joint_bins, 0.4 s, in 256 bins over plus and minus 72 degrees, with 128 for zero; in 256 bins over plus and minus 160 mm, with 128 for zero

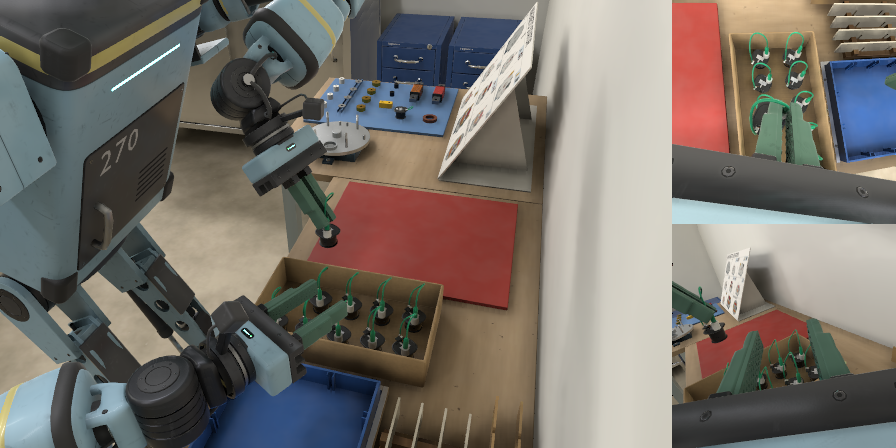R joints 25 55 -19 118 133 -26 99, 461 -186 181, 50 87 0, 87 -50 1, 43. L joints 129 10 -107 127 55 -77 108, 412 -37 192, 60 -20 -78, -30 -95 1, 6. Torso joints 441. Base. Camera 644 -653 667, -26 76 -60, 95 30 -4

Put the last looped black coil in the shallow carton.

127 129 129 128 129 127 128 100 114 114 116 137 108 116 150 1 128 128 128 128
